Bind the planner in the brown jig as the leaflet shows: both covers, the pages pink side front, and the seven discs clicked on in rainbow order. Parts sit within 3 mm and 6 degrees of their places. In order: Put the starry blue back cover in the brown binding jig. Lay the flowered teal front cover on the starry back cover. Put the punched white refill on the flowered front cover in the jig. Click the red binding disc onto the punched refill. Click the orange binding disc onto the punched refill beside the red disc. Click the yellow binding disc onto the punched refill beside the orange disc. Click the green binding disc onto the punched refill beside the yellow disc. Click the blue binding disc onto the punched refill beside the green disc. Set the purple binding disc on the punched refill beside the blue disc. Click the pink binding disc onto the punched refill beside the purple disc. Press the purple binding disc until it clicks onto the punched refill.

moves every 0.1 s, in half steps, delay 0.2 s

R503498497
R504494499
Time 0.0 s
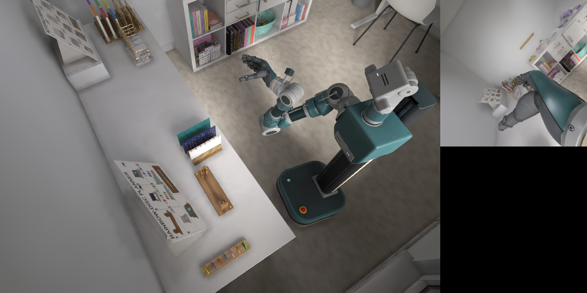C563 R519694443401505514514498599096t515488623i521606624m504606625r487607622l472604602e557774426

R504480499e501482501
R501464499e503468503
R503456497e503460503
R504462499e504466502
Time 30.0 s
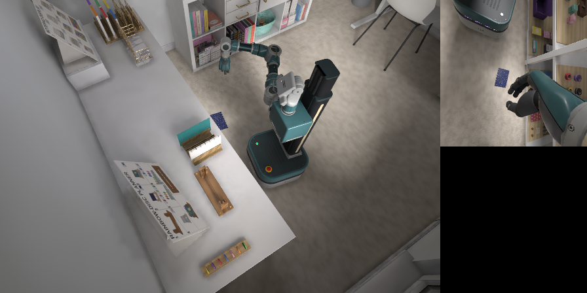C563 R505851595499588548495548412015t515532624i524562625m506562625r490540566l479539560e582811586

R501530499e497534500
R500540500e497546500
R499548499e497550500
R500558497e500550500
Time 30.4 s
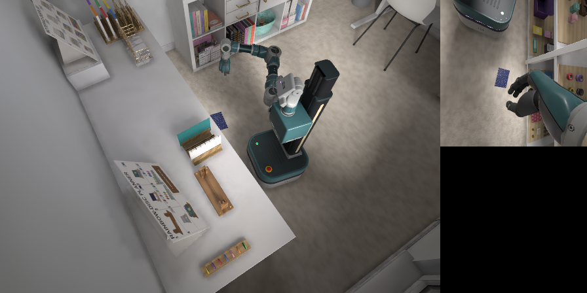C563 R505855595499588548495548412015t515532624i524562625m506562625r490540566l479539560e582814586

R500558497e500548500
R501548499e500546500
R500542500e500546500
R500544500e500546500
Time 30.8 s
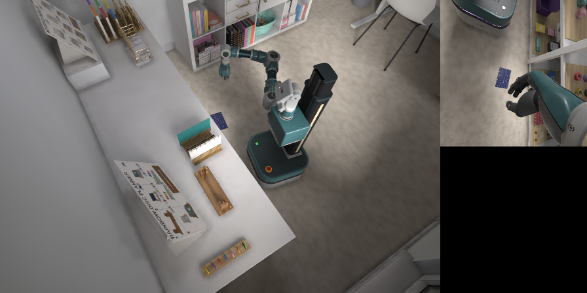C563 R505866595499588548495548412015t515532624i524562625m506562625r490540566l479539560e582825586

R501546499e500546500
R501546499e500546500
R501542499e497546500
R499544499e497546500
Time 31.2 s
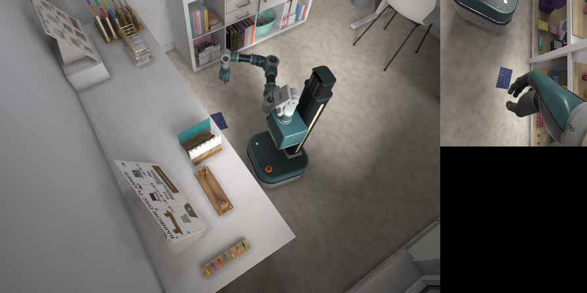C563 R505876595499588548495548412015t515532624i524562625m506562625r490540566l479539560e582835586

R499544499e497546500
R500540500e497546500
R501528499e497542500
R501514499e500524500
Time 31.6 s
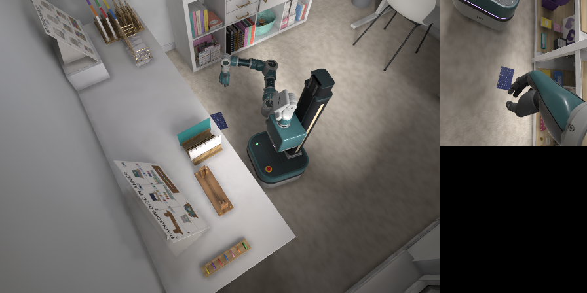C563 R505886595499588548495548412015t515532624i524562625m506562625r490540566l479539560e582844586

hold
hold
hold
hold
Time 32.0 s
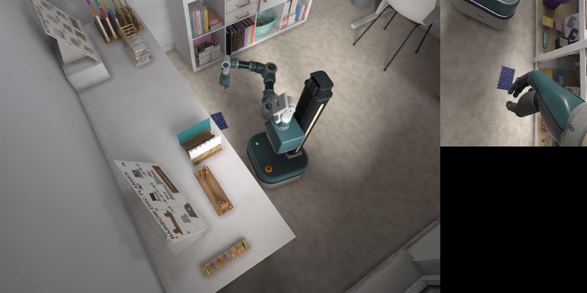C563 R505890595499588548495548412015t515532624i524562625m506562625r490540566l479539560e582850586

hold
R499500499
R497498500
R494496500503502500500
R492492500506504500500
R486490499508506500500e484488501
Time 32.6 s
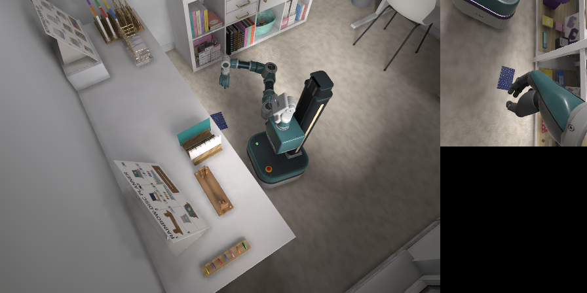C563 R505890595499588548495548412015t515532624i524562625m506562625r490540566l479539560e582850586

R482490498508508500500e482482501
R478488496510508502500e479484501
R475486496513510502500e480482499
R468486494513510502500e472480499
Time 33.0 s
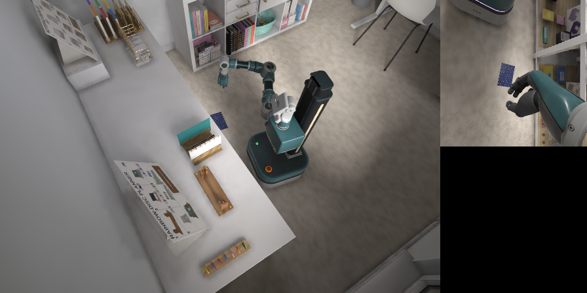C563 R502888595501585552491552415015t515532624i524562625m506562625r490540566l479539560e579848586

R462486491514512503500e466482499
R459488488515514505500e463484498
R455492484514514506500e462484497
R451496480512514508500e458486495
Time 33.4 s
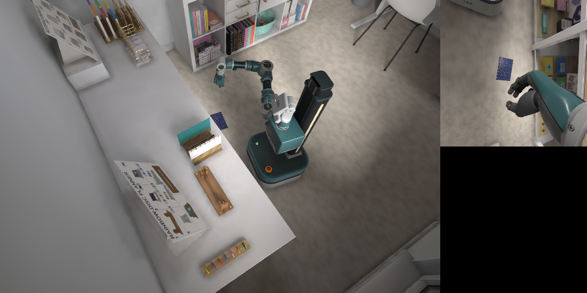C563 R495885594504580560484559421015t515532624i524562625m506562625r490540566l479539560e573844586

R449500477512514508500e454488494
R446504471511514509500e452490492
R445510467509516510500e452498492
R444518462508516512500e452508492
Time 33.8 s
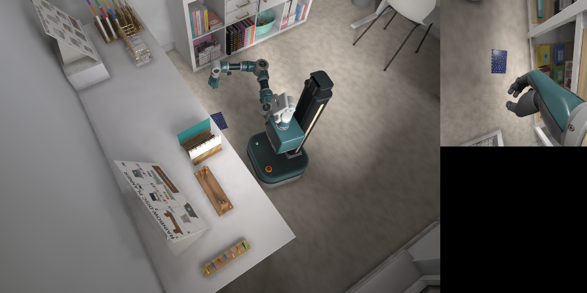C563 R485884591508574566473566430015t515532624i524562625m506562625r490540566l479539560e564841585

R445526458505516512500e454510491
R447536457502518514500e452514490
R451542455499520514500e458520490
R455548454497522514500e461530490
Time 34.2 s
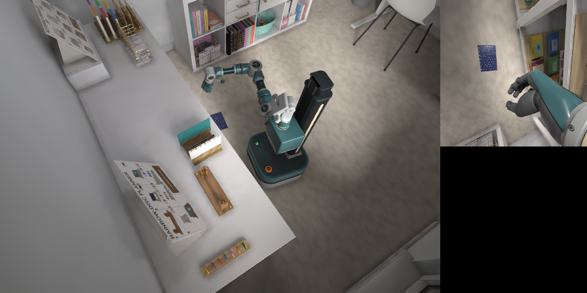C563 R473888583511571569460567437015t515532624i524562625m506562625r490540566l479539560e553842584

R461556454495522513500e465538489
R466560458494524514500
R472566461491526514500
R479570465488528514500
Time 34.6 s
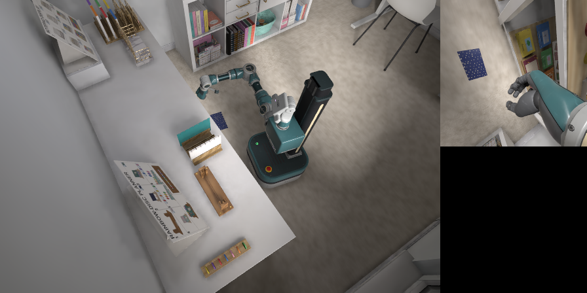C563 R463900573515574566444561444015t515532624i524562625m506562625r490540566l479539560e544848581

R487572471487530512500
R494572479487534512500
R501574486484536512500
R507574496485538511500
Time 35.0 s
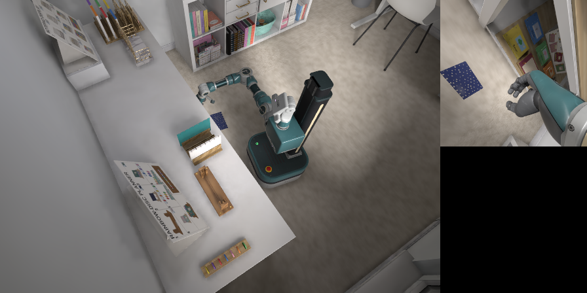C563 R459915566522580555428551454015t515532624i524562625m506562625r490540566l479539560e540855580

R514570506487538509500
R519568512487540509500
R525564521488542511500e511486506
R531560528490542509500
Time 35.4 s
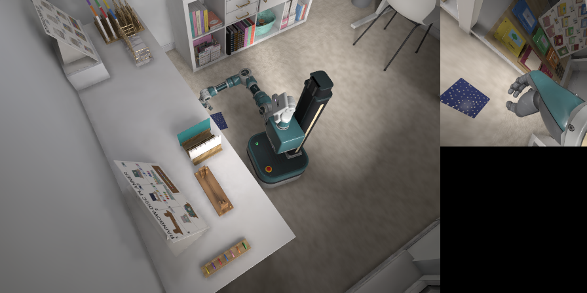C563 R460932564529587539414542472015t515532624i524562625m506562625r490540566l479539560e541856580

R535554535493542510500
R538552541494542511500
R539550546497540511500
R543546550499540514500
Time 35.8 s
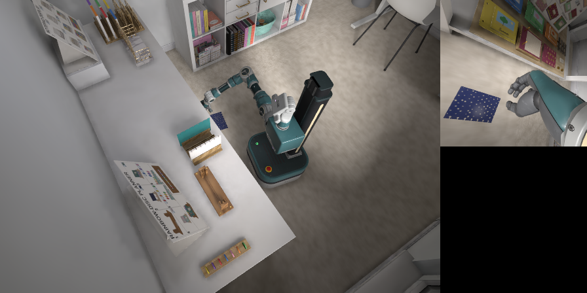C563 R466945569533592523406534498015t515532624i524562625m506562625r490540566l479539560e543852581

R545542549501540516500
R546538550503538519500
R546534547505536520500
R542528540506532521500
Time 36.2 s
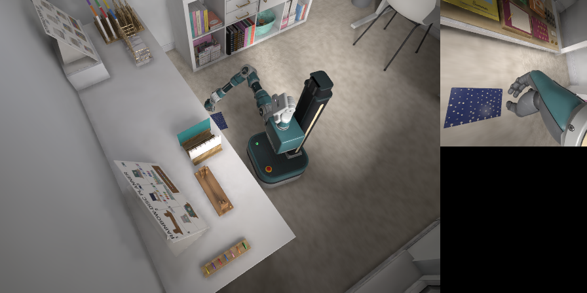C563 R475956579529595512407525526015t515532624i524562625m506562625r490540566l479539560e545847582

R537520534506528521500
R531514528505522520500
R527508524504518516500
R525506518504514513500
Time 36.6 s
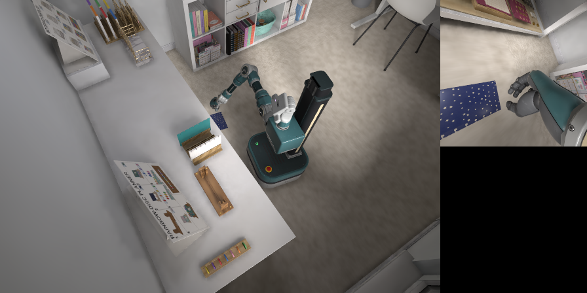C563 R484962588517598510413510548015t515532624i524562625m506562625r490540566l479539560e546845582

R519504515504510510500
R514502509502508509500
R510500507
R506498503501502504500
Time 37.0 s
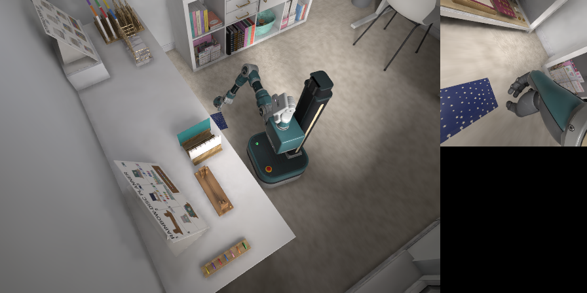C563 R489964592509599512418501557015t515532624i524562625m506562625r490540566l479539560e547844582

hold
hold
R500500500
hold
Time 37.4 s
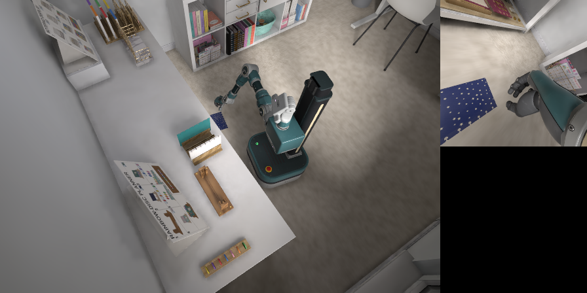C563 R490964593506599512419497559015t515532624i524562625m506562625r490540566l479539560e547844582

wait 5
R503498503
R505498506
R504496507
hold
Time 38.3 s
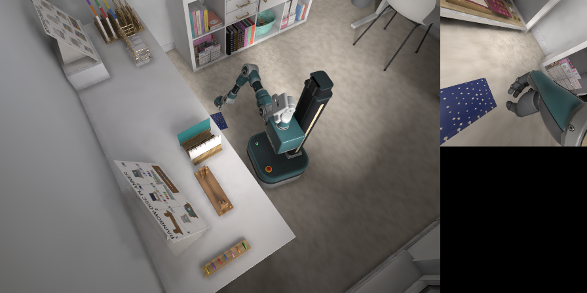C563 R491964594506599512419498559015t515532624i524562625m506562625r490540566l479539560e547844582

hold
R501498501
hold
hold
hold
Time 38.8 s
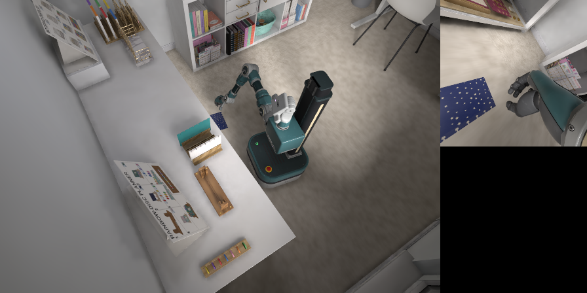C563 R491964595506599512419498559015t515532624i524562625m506562625r490540566l479539560e547843582

hold
R500514500t500497500i500503500m500503500
R499530499t500491500i500508500m500508500
R500538497t500487500i500513500m500513500
R500536500501500499500t500484500i500516500m500516500
R500534500t500483500i500517500m500517500
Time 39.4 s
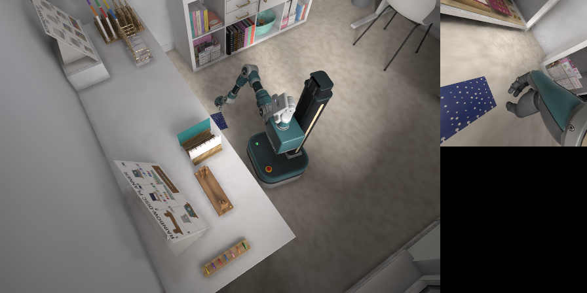C563 R491966595506599512419498559018t515530624i524563625m506564625r490540566l479539560e547846582

R499534499
R500536500
R500536500
R500536497
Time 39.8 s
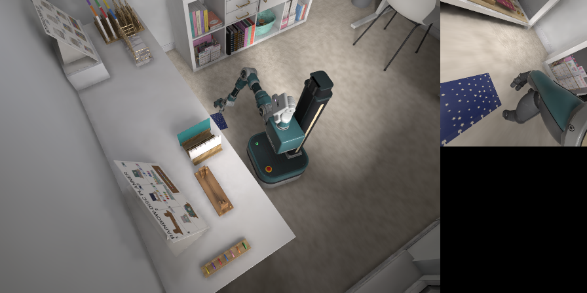C563 R491975595507599513419498559061t515509625i524585625m506585625r490540566l479539560e545854582

R500532497
R500520500
hold
hold
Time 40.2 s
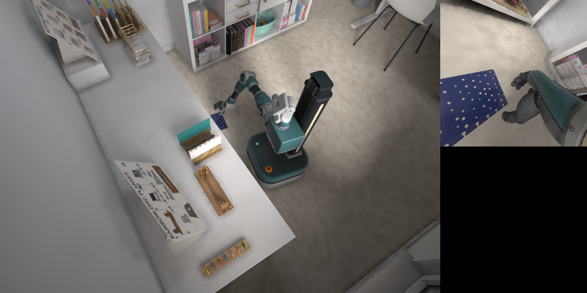C563 R491983594507599512419498559065t515507625i524587625m506587625r490540566l479539560e544861581

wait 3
R499498496
R496500493
R495500494
hold
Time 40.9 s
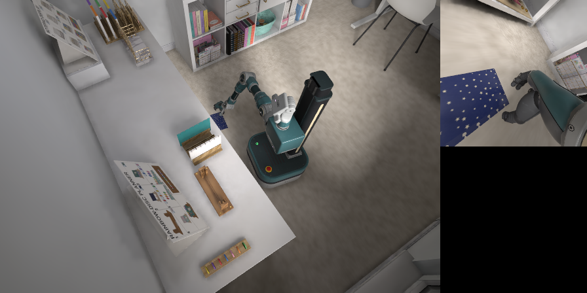C563 R491984594507599513419498559065t515507625i524587625m506587625r490540566l479539560e544862581

hold
hold
R504514499501500501500
R507530502
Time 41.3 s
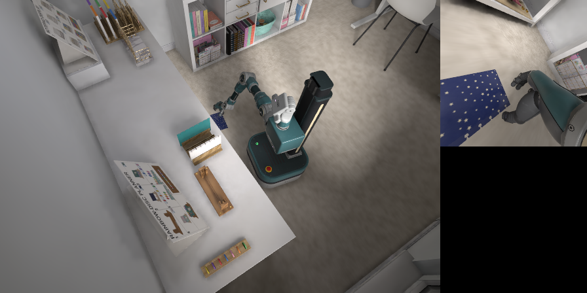C563 R490984594507599513419498559065t515507625i524587625m506587625r490540566l479539560e544862581

R507534502
R507528502
R504520502
R500514500
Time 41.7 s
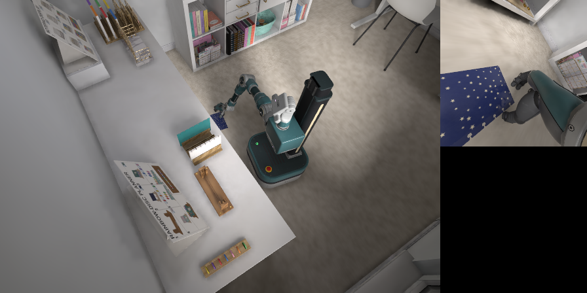C563 R492990594506599513419497559065t515507625i524587625m506587625r490540566l479539560e544867580

hold
R501506499
R501506499501498501500t501502500
hold
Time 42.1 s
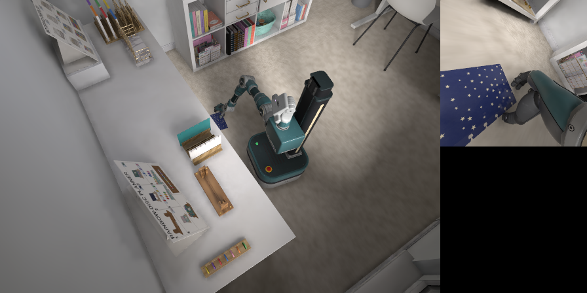C563 R492992594506599513419498559067t514505624i524587625m506587625r490540566l479539560e543870579

Rt501503500
hold
Rt502504501
R500504494
R498504489
R494506476t502504500
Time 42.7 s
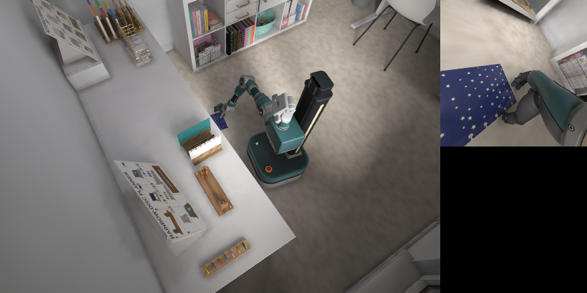C563 R492992594507599513419498559067t514505624i524587625m506587625r490540566l479539560e543870579

R490504466500498503500t504503500
R488504457500496503500t507502500
R488504454501496501500t508500501
R487504450499496501500t509499501
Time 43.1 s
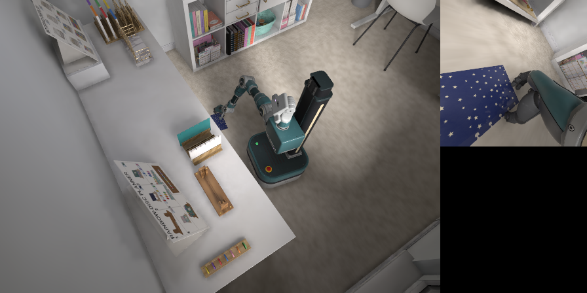C563 R490992590506599513418497558063t510509624i524587625m506587625r490540566l479539560e543870579

R487504450499496501500t510498501
R487504450t511498500
R488504451499496501500t511497500
R488506449499496501500
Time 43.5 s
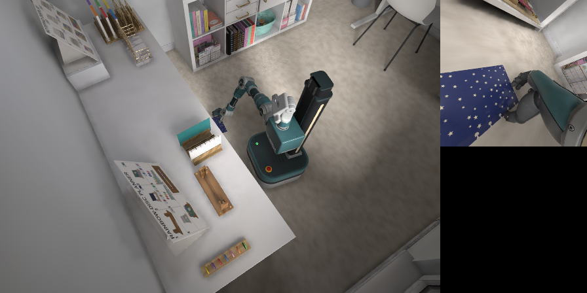C563 R488992582506599514417497555062t511510624i524587625m506587625r490540566l479539560e542872578

R488506451500496503500t509497500
R488504451500496503500t510497501
R491506454
R494506467t509497501
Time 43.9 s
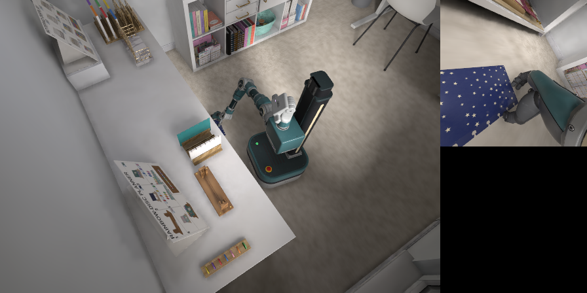C563 R485992572505599514415497552064t514508624i524587625m506587625r490540566l479539560e541874577

R498506480499500501500
Rt510497500
Rt507497500i500499500
Rt503503500i500497500m500497500r500500499l500500499
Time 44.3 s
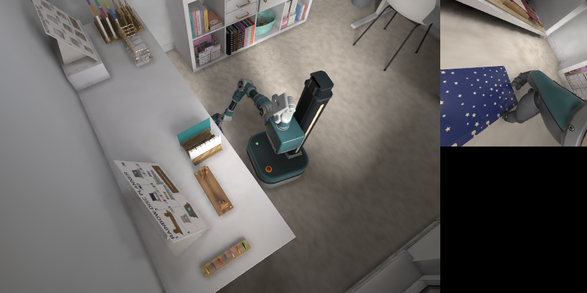C563 R483992568505599514414497551065t514507625i524587625m506587625r490540566l479539560e541876577

R500506492t502506500i500496500m500496500r500500497l500500497
Rt502506500l501500497
Rt503505500i500497500m500499500r500500497
R499506493500500500500t503503500i500499500m500502500r500500497l500501498
R495506480500496500500t503502500r500501498
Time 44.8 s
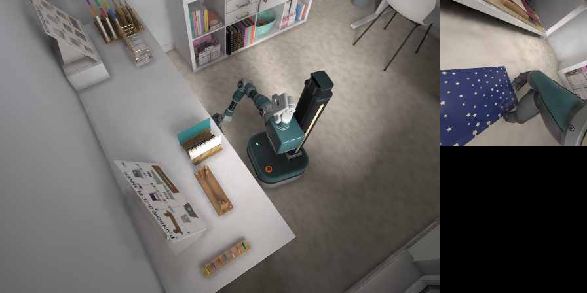C563 R483992567505599514414497551061t512508624i523586625m506583625r490540563l479539557e541876576

R490506463500492500500t504501500i501500500
R486506453500490500500t504500500m500501500r500501501l500500501
R487504450497490500500t504499500r500500502
R488504451497490500500l500500502
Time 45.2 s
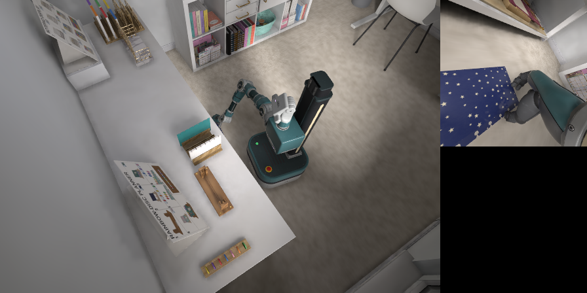C563 R482992564504599514413496549061t511510624i523586625m506585625r490541561l479540555e540878576

R486506453500490500500m500501500e485516487
R486506453500490500500r500500501
R486504453499490499500i501500500l501499501
R489504453499490499500r500500501
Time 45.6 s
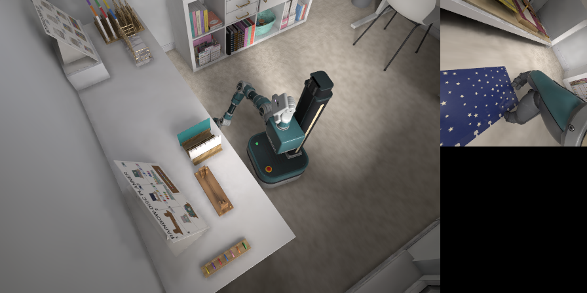C563 R479992555503599515410496542062t511509624i523586625m506586625r490541563l478540557e538881574

R489504453500492500500t503499500
R489504453500492500500
R488504451499492499500
R489504453499494499500
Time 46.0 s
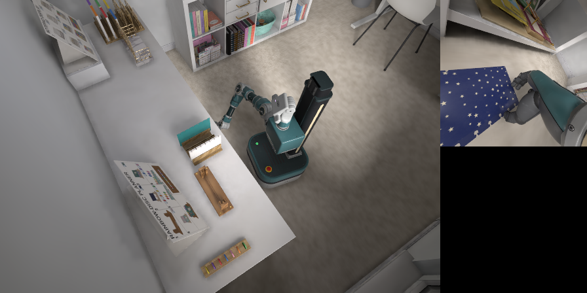C563 R476992546502599515407496536062t512509624i523586625m506586625r490541564l479539558e536884572

R489504453499494501500t503499501
R489504453500492500500r500500501
R489504453499492499500
R491504454499494499500
